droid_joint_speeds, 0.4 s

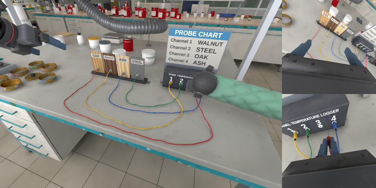R joints 78 38 -81 122 -146 91 83, 777 -66 975, 76 -4 -65, -6 -100 0, 12. L joints -7 71 51 142 74 -90 -128, 512 508 1213, 81 2 -59, 18 -96 22, 110. Torso joints 602. Camera 143 31 1376, 77 25 -59, 31 -95 0

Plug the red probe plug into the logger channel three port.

[-0.01, -0.13, -0.04, -0.21, -0.05, -0.10, -0.03, 1.00, 0.00, 0.00, 0.00, 0.00, 0.00, 0.00, 0.00, 0.00, 0.000]
